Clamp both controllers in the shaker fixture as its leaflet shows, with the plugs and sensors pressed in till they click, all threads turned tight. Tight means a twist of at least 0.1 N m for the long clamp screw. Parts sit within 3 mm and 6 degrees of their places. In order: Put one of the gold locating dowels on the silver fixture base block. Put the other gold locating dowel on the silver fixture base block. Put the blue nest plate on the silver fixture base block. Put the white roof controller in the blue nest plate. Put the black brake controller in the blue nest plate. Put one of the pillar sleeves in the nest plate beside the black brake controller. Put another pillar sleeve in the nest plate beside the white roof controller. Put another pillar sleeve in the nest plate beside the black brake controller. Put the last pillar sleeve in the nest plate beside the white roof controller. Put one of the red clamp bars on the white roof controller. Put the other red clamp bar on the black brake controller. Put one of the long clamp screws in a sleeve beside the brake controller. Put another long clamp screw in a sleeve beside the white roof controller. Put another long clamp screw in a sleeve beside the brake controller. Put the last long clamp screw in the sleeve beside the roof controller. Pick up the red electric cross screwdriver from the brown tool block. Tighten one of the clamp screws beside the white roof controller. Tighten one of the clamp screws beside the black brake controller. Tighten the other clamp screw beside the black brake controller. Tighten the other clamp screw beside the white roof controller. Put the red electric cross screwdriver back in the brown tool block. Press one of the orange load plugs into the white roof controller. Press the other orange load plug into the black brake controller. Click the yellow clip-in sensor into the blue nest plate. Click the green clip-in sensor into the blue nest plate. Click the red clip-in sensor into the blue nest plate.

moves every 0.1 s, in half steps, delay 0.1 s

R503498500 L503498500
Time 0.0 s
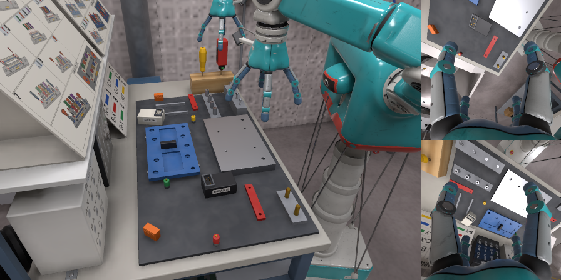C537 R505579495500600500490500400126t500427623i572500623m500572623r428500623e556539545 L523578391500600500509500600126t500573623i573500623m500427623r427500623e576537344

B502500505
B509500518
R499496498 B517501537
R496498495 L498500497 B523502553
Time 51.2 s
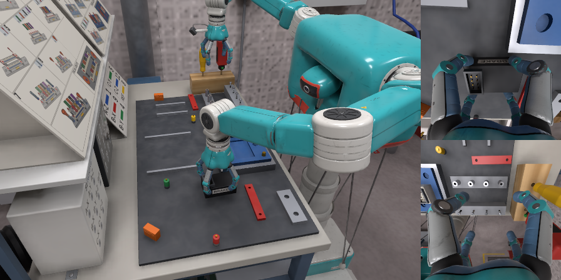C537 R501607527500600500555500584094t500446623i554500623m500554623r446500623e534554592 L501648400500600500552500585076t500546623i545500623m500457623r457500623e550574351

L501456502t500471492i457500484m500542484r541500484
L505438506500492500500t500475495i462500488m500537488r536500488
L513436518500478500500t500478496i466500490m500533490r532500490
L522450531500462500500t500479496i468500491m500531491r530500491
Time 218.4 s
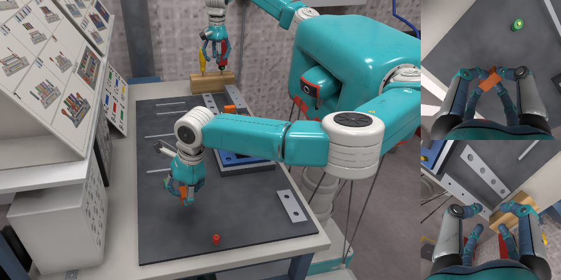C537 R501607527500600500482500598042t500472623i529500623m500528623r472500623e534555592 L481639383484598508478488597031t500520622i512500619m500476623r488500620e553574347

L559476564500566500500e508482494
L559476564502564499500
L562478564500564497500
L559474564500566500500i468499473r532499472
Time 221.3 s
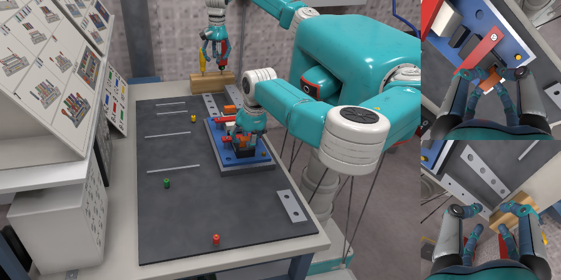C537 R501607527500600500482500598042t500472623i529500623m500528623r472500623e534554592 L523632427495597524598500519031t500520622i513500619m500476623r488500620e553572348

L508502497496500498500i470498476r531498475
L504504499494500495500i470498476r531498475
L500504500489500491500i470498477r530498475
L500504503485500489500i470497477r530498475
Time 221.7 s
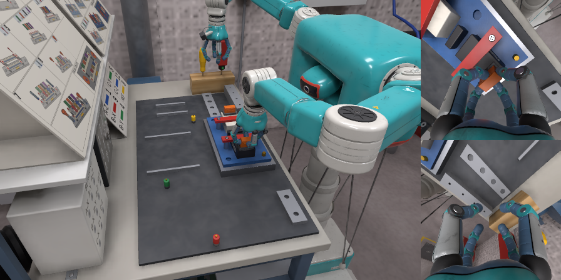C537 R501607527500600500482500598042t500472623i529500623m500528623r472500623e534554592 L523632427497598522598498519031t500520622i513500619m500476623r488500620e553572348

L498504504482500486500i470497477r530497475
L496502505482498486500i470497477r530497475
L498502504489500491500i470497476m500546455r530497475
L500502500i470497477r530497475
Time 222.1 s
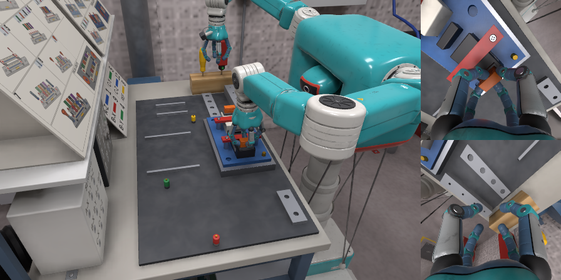C537 R501607527500600500482500598042t500472623i529500623m500528623r472500623e534554592 L523633428507599510598491520031t500520622i513500620m500476623r488500620e547570356

L502502499i470497477r530497475
Li470497477r530497475
Li470497477r530497475
Li470497477r530497475
Li470497478r530497476
L502508499i470497478r530497476
L502514499i470497478r530497476
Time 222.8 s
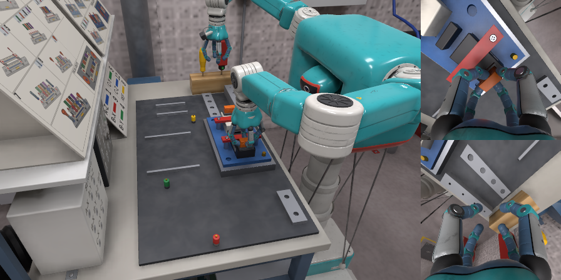C537 R501607527500600500482500598042t500472623i529500623m500528623r472500623e534554592 L522633428507599509598491519031t500520622i513500620m500476623r488500620e546570357

L502520499i471497478r530497476
L502524499i471497478r530497476
L502524499t500467476i467500469m500545463r533500468
hold
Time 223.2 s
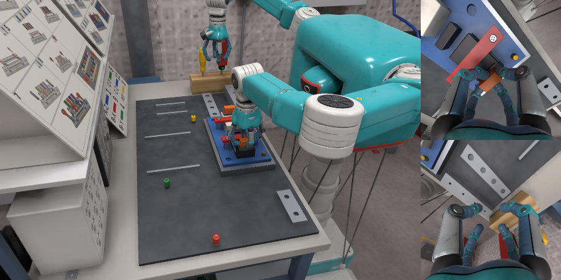C537 R502607527500600500482500598042t500472623i529500623m500528623r472500623e534554592 L523634428507599509598492519031t500520622i512500619m500477622r488500619e546571357

L502518499
L502510499
L502502499
L502496499
L502494499
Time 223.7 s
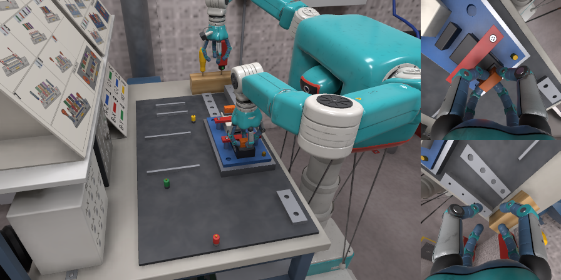C537 R501607527500600500482500598042t500472623i529500623m500528623r472500623e534555592 L523634428507599509598491519031t500520622i512500619m500476622r488500619e546571357

hold
hold
R491510481t500505500i495500500m500495500r504500500 Lt500478487i477500483m500532481r523500483
R482524461 Lt500496498i495500498m500507498r505500498
R472536444t500506500i495500500m500495500r504500500 Lt500501500i501500500m500499500r499500500
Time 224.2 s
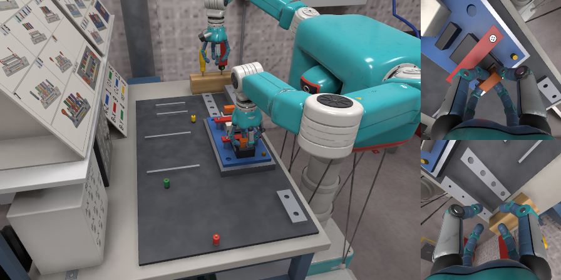C537 R500609525500600500481500598039t500474623i527500623m500526623r473500623e532555591 L523634428507599509598491519032t500521622i513500619m500476623r488500619e546571357

R466544433t500505500i495500500m500495500r504500500 Lt500502500i502500500m500498500r498500500
R464548427t500503500i495500500m500496500r504500500 Lt500503500i502500500m500498500r497500500
R463550426t500501500i498500500m500499500r502500500 Lt500504500i507500501m500497500r493500501
R463550426t500506497i491500496m500491496r508500497e451524427 Lt500505500i511500502m500497500r490500502
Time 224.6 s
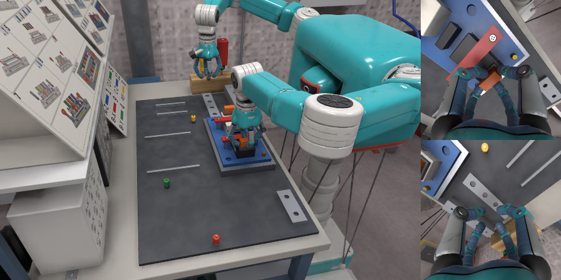C537 R492619510500600500482500598028t500480623i521500623m500521623r478500623e520560579 L523633428507599509598491520038t500524622i516500620m500473623r485500620e546571357

R463548426t500501500i499500500m500499500r502500500 Lt500503500i511500502m500498500r490500502
R463544428500498503500t500499500 Lt500501501i507500502m500501500r492500502
R466544433 Lm500501500
R474536447 L501496502i502500501
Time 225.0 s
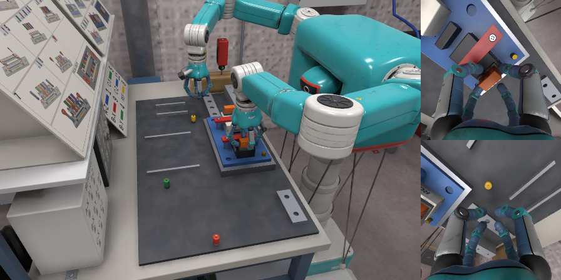C537 R483631493500600500481500598024t500481623i519500623m500519623r480500623e510566562 L523633427507599509598491520043t500528623i527500622m500471623r474500622e546571357

R483524463 L501492502
R491510481 L503472500r499500500
L504452495500498500500
L509446471498490501500
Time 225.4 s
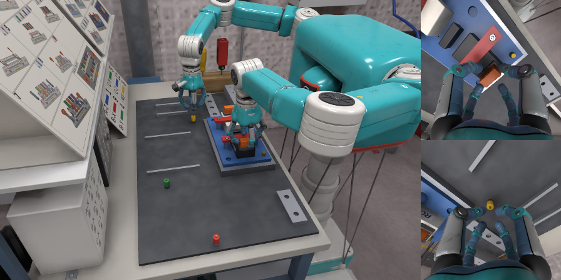C537 R479636486500600500481500598026t500480623i519500623m500520623r480500623e507571553 L522629427507599509598491520043t500528623i528500623m500472623r472500623e546569357

L515450442497482502500e543460457
L518458423497478502500
L522468415494474502500
L521470410494472502500
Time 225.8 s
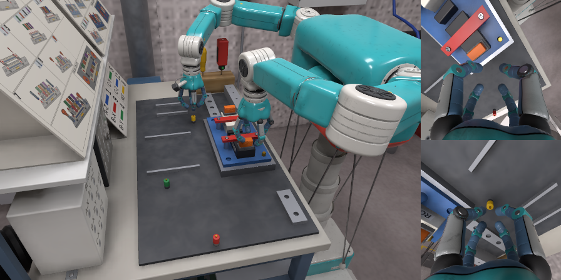C537 R479635486499600500481500598026t500480623i519500623m500520623r480500623e507570553 L525620414505600508594493534043t500528623i528500623m500472623r472500623e555562348

L521470410494474502500
L521472410494474502500
L520472411494474502500
L519472414494474502500
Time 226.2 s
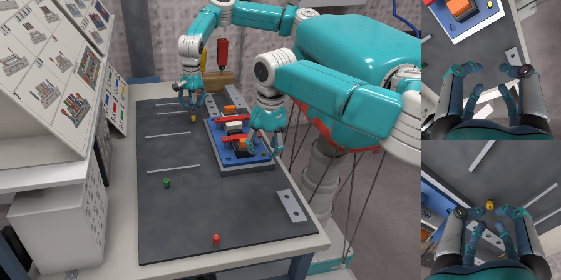C537 R479635486499600500481500598026t500480623i519500623m500520623r480500623e507570553 L529614394502600504585497553043t500528623i528500623m500472623r472500623e571558336

L519474421496476501500
L516478437496482501500e554486483
L511484455496486501500
L506490478498492501500
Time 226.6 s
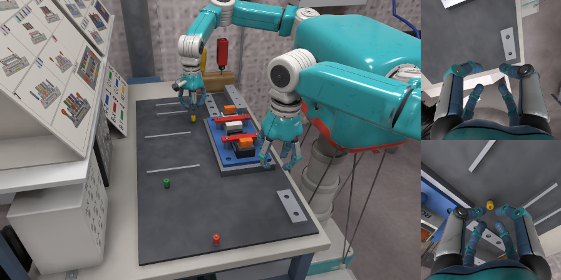C537 R479635486499600500481500598026t500480623i519500623m500520623r480500623e507570553 L533609378500600501575500566043t500528623i528500623m500472623r472500623e586556330

hold
hold
hold
R503516500
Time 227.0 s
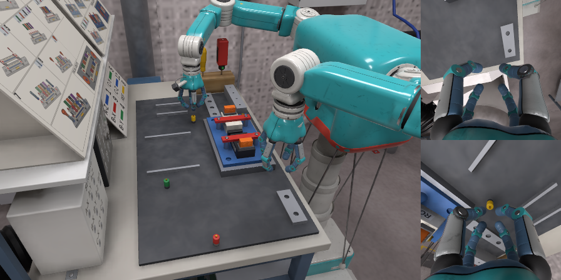C537 R479635486499600500481500598026t500480623i519500623m500520623r480500623e507570553 L533609376500600500574500567043t500528623i528500623m500472623r472500623e589555329

R504534499
R503538498
R503536498
R503532500
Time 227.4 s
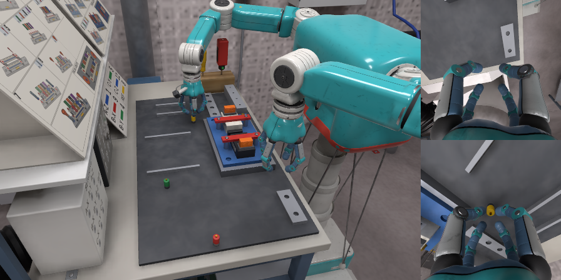C537 R480643486499600500481500598026t500480623i519500623m500520623r480500623e506574552 L533609376500600500574500567043t500528623i528500623m500472623r472500623e588555329

R503528500
R503516500
hold
hold
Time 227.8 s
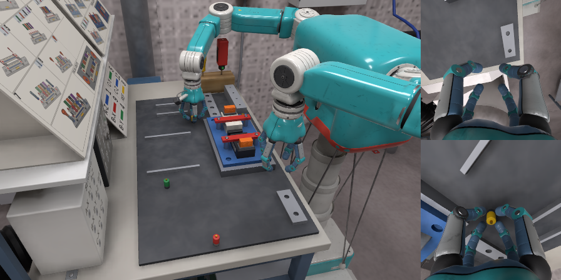C537 R480648486499600500481500598026t500480623i519500623m500520623r480500623e506577552 L533609376500600500574500567043t500528623i528500623m500472623r472500623e588555329

hold
Rt500504500i495500500m500495500r504500500
hold
Rt500504500i495500500m500495500r504500500
Rt500505500i495500500m500494500r505500500
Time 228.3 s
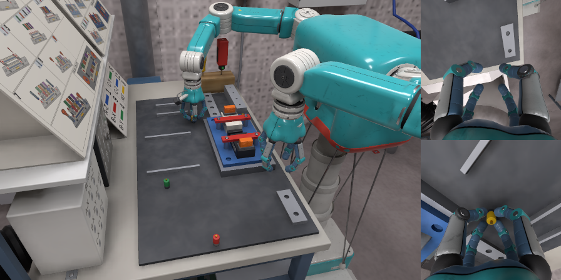C537 R480648486499600500481500598020t500483623i516500623m500516623r483500623e506577552 L533609376500600500574500567043t500528623i528500623m500472623r472500623e588555329

Ri496500500
Ri498500499m500498499
Rt500507496i488500493m500488493r511500494
Rt500515490i476500484m500476483r523500485
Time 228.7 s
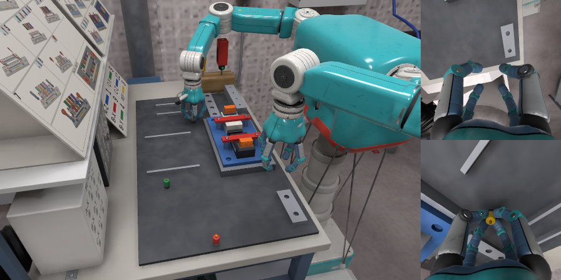C537 R480648486499600500481500598014t500486623i513500623m500513624r486500623e506577552 L533609376500600500574500567043t500528623i528500623m500472623r472500623e588555329

Rt500520486i470500478m500470477r529500478
Rt500517488i474500481m500473481r525500482
R502486499t500519487i471500478m500471478r528500479
R502466499t500520486i470500476m500469476r529500477
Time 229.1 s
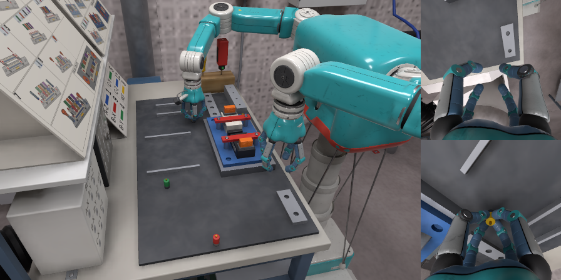C537 R480648486499600500481500598010t500488621i511500622m500511622r488500622e506577552 L533609376500600500574500567043t500528623i528500623m500472623r472500623e588555329

R515450494500488500500t500521485i469500475m500469475r530500476
R537446483500470500500
R553446471500458500500
R563448464500450500500
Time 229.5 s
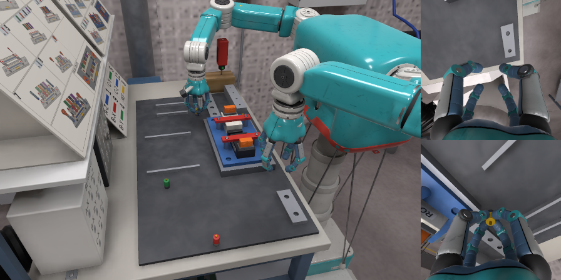C537 R485638483499600500466500594009t500488621i511500622m500511622r488500621e506573552 L533609376500600500574500567043t500528623i528500623m500472623r472500623e588555329

R564460466500450500500
R556478472500458500500
R537500480500470500500
R517522493
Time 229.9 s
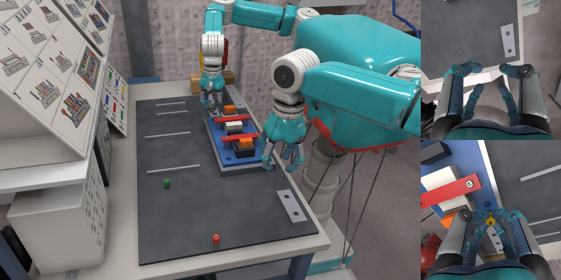C537 R498631476499600500436500577009t500489621i511500622m500511622r488500621e506568549 L533609376500600500574500567043t500528623i528500623m500472623r472500623e588555329

R504526499
R501512502499500498500
hold
hold
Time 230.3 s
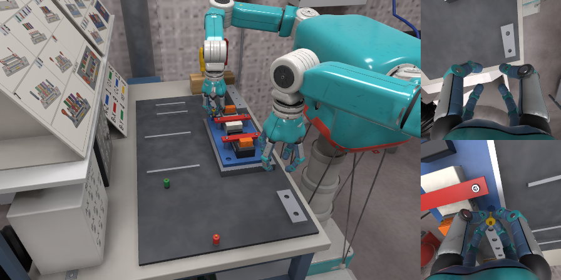C537 R499636476500600499434500575009t500489621i511500622m500511622r488500621e506571548 L533609376500600500574500567043t500528623i528500623m500472623r472500623e588555329

hold
R500500500
R500504500e500496493
R500506500
R500506500
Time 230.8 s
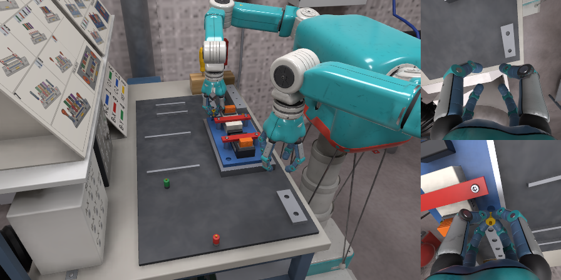C537 R498636476500600499434500575009t500489621i511500622m500511622r488500621e506571547 L533609376500600500574500567043t500528623i528500623m500472623r472500623e588555329

R500508500
R500508500
R503508500
R503506500
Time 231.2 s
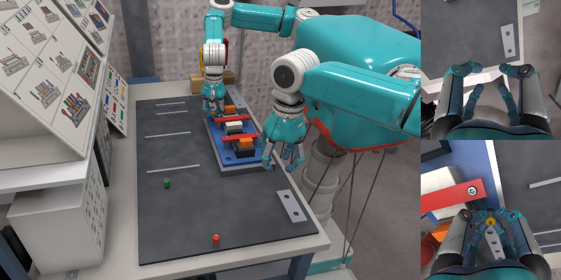C537 R498638476500600499434500575009t500489621i511500622m500511622r488500621e506571547 L533609376500600500574500567043t500528623i528500623m500472623r472500623e588555329

R503506500
R502504499
hold
hold
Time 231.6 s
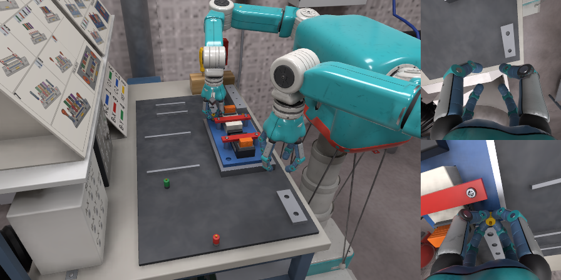C537 R498640476500600499434500575009t500489621i511500622m500511622r488500621e506573547 L533609376500600500574500567043t500528623i528500623m500472623r472500623e588555329

hold
R500504500
R501512502
R501516502t500522484i468500473m500467473r531500475
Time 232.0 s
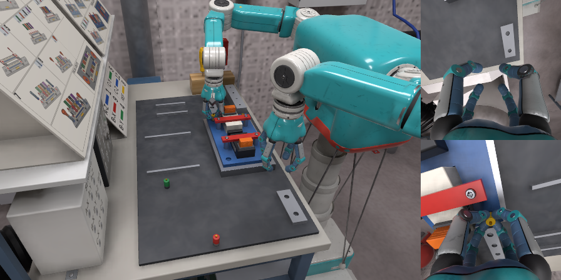C537 R498641476500600499434500575009t500489621i511500622m500511622r488500621e505573547 L533609376500600500574500567043t500528623i528500623m500472623r472500623e588555329

R501522502t500525481i465500468m500464468r534500470
R501522502t500527477i462500462m500462462r537500464
Rt500528476i461500460m500461459r538500462
R500512500
R501502502502500499500
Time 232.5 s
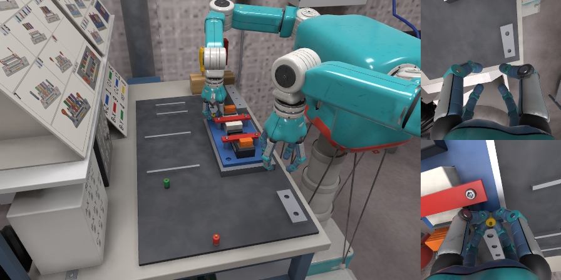C537 R498641476499600499434500575009t500489621i511500621m500511621r489500621e505573547 L533609376500600500574500567043t500528623i528500623m500472623r472500623e588555329

R501496502
R500490500
R500488500
Rt500526480i463500465m500463465r535500467
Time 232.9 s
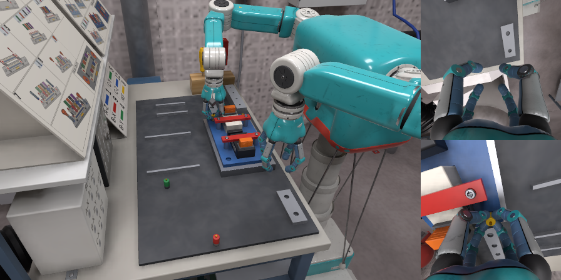C537 R498641476500600500434500575009t500489621i511500621m500511621r489500621e505573547 L533609376500600500574500567043t500528623i528500623m500472623r472500623e588555329

Rt500528476i461500459m500461459r538500461
hold
Rt500523483i467500471m500467471r532500473 L498498501t500495500i496500500m500504500r504500500
R502490499t500508495i487500493m500487493r513500493 L480506507500498500500t500494500i495500500m500505500
R502492499t500499500i501500500m500501500r499500500 L457516516500496500500t500494500m500505500r504500500
Rt500498500i501500500m500501500r499500500 L437526526500492500500t500496500i495500500m500505500r504500500
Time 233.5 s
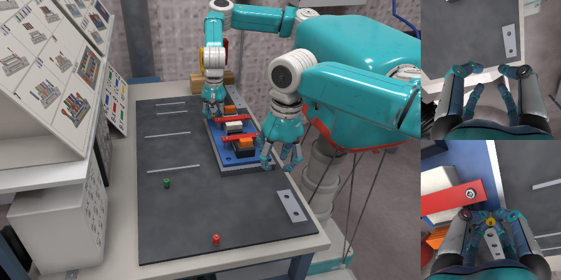C537 R498641476500600500434500575009t500489621i511500621m500511622r488500621e505573547 L532609376500600500574500568039t500525623i526500623m500473623r473500623e586556330

R502492499 L424532531500492500500i496500500m500505500r504500500
R501472502 L415534532500492500500t500497499i496500499m500504499r504500499
R502448506 L413534534498490501500t500488495i485500493m500515493r515500494
R505432521t500501500i501500500m500500499 L414532535498490501500t500499500i499500500m500501500r502500500e427520549
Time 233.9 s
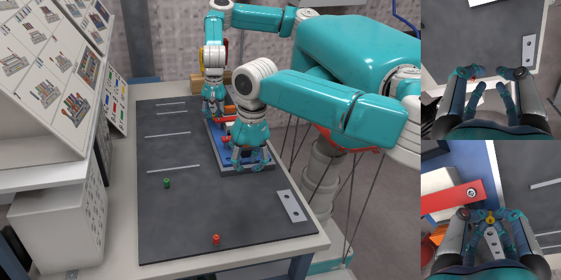C537 R498638476499600499434500575014t500486621i513500622m500514622r485500622e506571547 L514616383501600500569499572027t500520623i521500623m500479623r479500623e570560336

R506426542t500499501i503500500m500503500r499500500 L414532535501490502500t500503501e432522552
R505438568t500498501i504500501m500504501r497500501 L414532535501492502500e434526558
R506454587t500497501 L414534535500492500500t500503501e437526566
R508460596r497500501 L414534535500490503500
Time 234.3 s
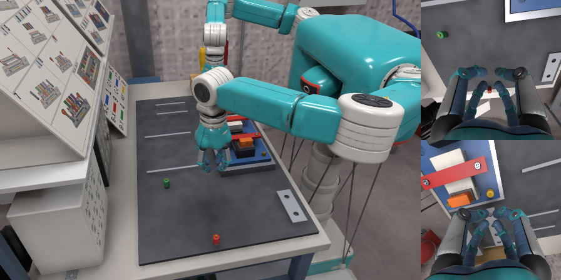C537 R499624484499600499434500575016t500486622i514500622m500515622r486500622e509563557 L495625390501600500564499577024t500519623i518500622m500482623r482500622e553566349

R508462596t500498501i502500501r498500501 L416532534500490503500
R507462594 L418530533500492503500
R507462594 L421530531500492503500
R508462593 L436524524501494502500
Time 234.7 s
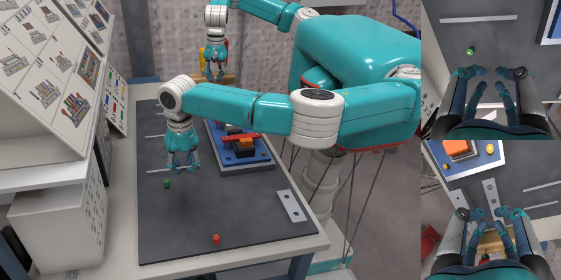C537 R500615506499600499434500575020t500483623i517500623m500516623r483500623e519559576 L475633398500600500558500581026t500520623i519500623m500481623r481500623e540572367

R509464587e562482564 L456516517500496500500
R508470569e551484547 L479506508
R504478549 L495498504
R503488525
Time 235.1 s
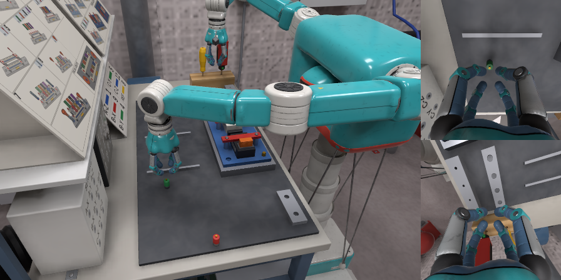C537 R501608524499600499434500575020t500483623i517500623m500516623r483500623e532556591 L465637402501600500555500583026t500520623i519500623m500481623r481500623e534577383

R502494506
hold
hold
L502516499
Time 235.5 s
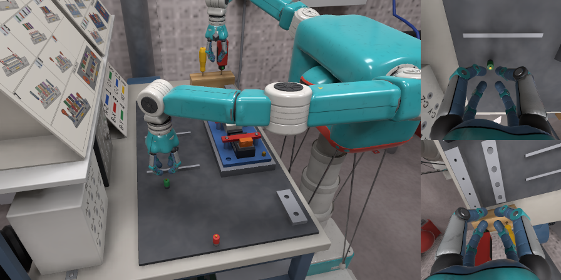C537 R501607527500600499434500575020t500483623i517500623m500516623r483500623e534555593 L465637402500600500556500583026t500520623i519500623m500481623r481500623e534577383

L502534499498498501500
L502540499
L502536499
L502532499
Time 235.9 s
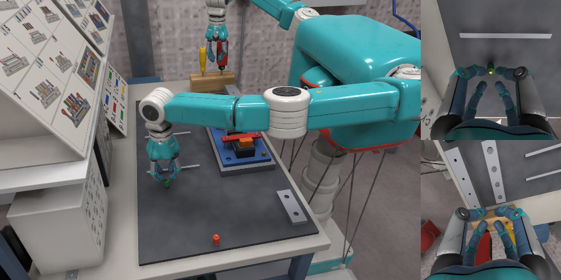C537 R501607527499600500434500575020t500483623i517500623m500516623r483500623e534555593 L465643401500600499555501584026t500520623i519500623m500481623r481500623e534581383

L503528500
L501514502
hold
hold
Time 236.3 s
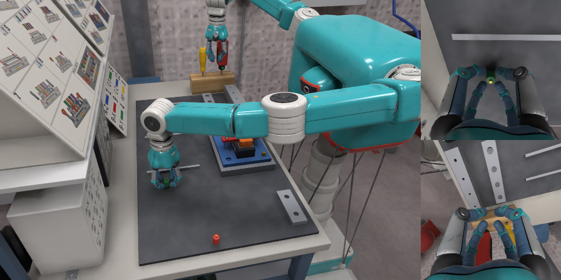C537 R501607527499600500434500575020t500483623i517500623m500516623r483500623e534555593 L465649401500600499555501584026t500520623i519500623m500481623r481500623e534584384

Lt500496500i497500500m500504500r503500500
Lt500495500i496500500m500505500r504500500
Lt500495500i496500500
Lt500495500i495500500m500505500r504500500
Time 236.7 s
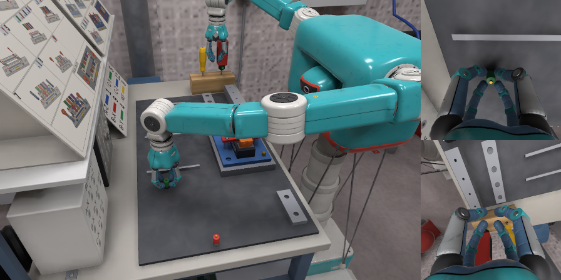C537 R501607527499600500434500575020t500483623i517500623m500516623r483500623e534555593 L465649401500600499555501584019t500516623i517500623m500484623r483500623e534584384

Lt500496500i495500500m500504500r504500500
Lr504500500
Lt500488493i483500491m500518490r516500491
Lt500477484i470500476m500532475r530500477
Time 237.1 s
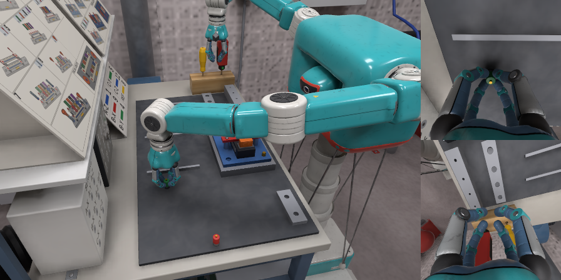C537 R501607527499600500434500575020t500483623i517500623m500516623r483500623e534555593 L465649401500600499555501584013t500513624i513500624m500486624r486500623e534584384

L503494500t500476482i469500474m500533473r530500475
L510478503t500480486i473500479m500529477r527500480
L520462507500498500500
L543460518500492500500t500479485i472500477m500531475r528500478
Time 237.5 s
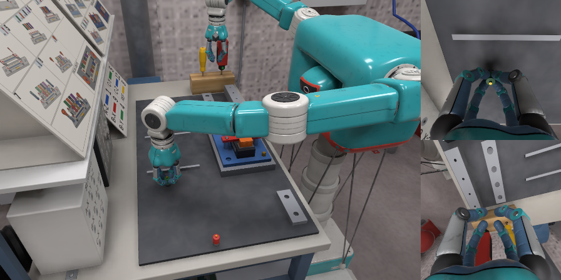C537 R501607527500600500434500575020t500483623i517500623m500516623r483500623e534555593 L466647402500600499555501584009t500511622i511500622m500488622r488500621e534583383

L567464530500488500500t500478484i470500476m500532474r529500477
L580466535500488500500
L583466539500488500500i470500475m500532473r530500476
L583466539500486500500
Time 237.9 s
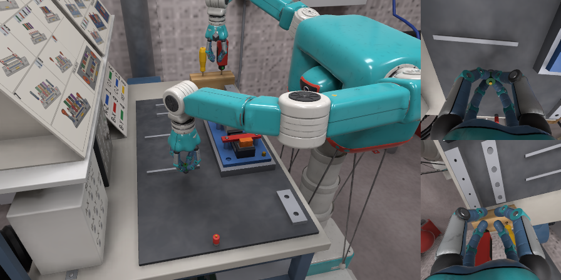C537 R501607527500600500434500575020t500483623i517500623m500516623r483500623e534555593 L478640407499600499549501587009t500511622i511500622m500488622r489500621e539576370

L584466537502486499500
L586466539502486499500
L583466539502486499500t500477483i469500474m500533472
L575482535499488498500
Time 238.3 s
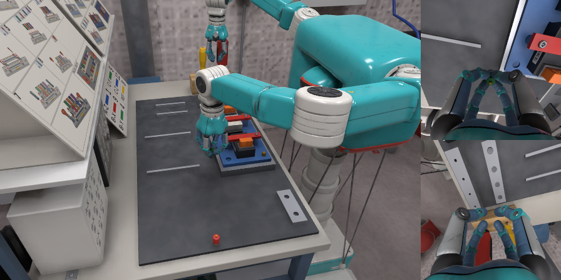C537 R501607527500600500434500575020t500483623i517500623m500516623r483500623e534555593 L496633416499600500539501592009t500511622i511500622m500488622r489500621e543569362

L563502528499490498500
L536522516
L514534505502498499500
L503524500
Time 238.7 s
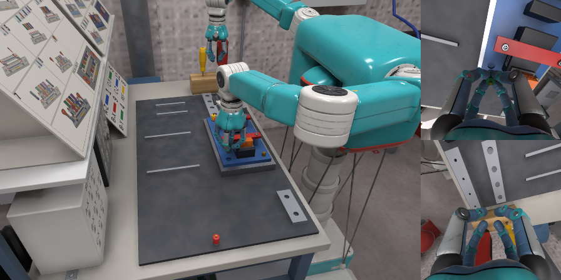C537 R501607527499600500434500575020t500483623i517500623m500516623r483500623e534555593 L509633422499600500532501595009t500511622i511500622m500488622r489500621e545568360

hold
hold
L501498502
L501502502
L501506502
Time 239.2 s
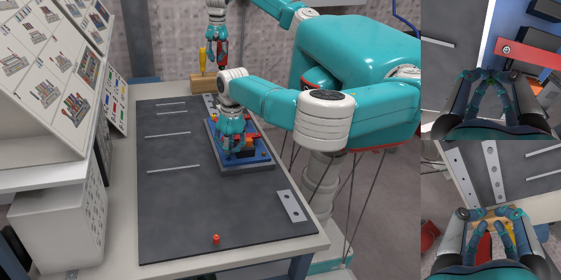C537 R501607527499600500434500575020t500483623i517500623m500516623r483500623e534555593 L510637422500600500532500595009t500511622i511500622m500488622r489500621e544570360

L501508502e500498500
L503508500
L503506500
L500508500
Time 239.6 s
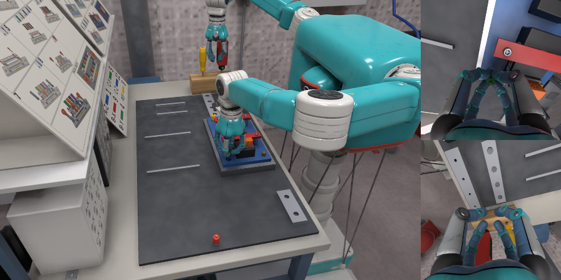C537 R501607527499600500434500575020t500483623i517500623m500516623r483500623e534555593 L510639422500600500532500595009t500511622i511500622m500488622r489500621e544570360

L500508500
L503508500
L503506500
hold
